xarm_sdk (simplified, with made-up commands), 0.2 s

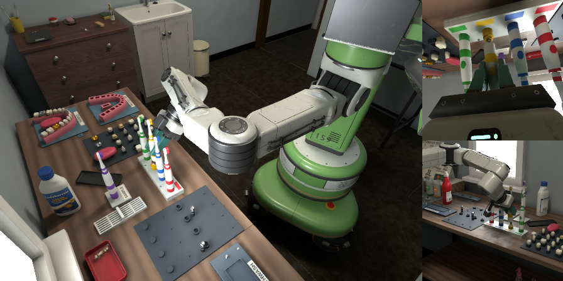R 622 -443 106, 66 -25 -71, 36 93 0, 24. Camera 1027 38 711, -61 -39 -68, -55 84 1
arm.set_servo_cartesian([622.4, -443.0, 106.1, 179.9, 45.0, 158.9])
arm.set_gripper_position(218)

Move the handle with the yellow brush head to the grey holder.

arm.set_servo_cartesian([599.8, -430.3, 106.8, 179.8, 45.0, 158.7])
arm.set_gripper_position(2)
